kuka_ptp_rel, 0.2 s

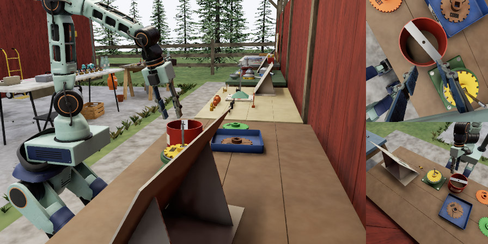R joints -34 -2 -36 118 14 52 91, 439 35 164, 21 20 -96, 96 -21 17, 49. Torso joints 224. Base. Camera 762 -947 417, -26 93 -27, 96 27 -2

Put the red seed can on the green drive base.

PTP_REL {A1 -1.65, A2 3.90, A3 2.01, A4 -3.74, A5 -1.90, A6 2.97, A7 -1.99}
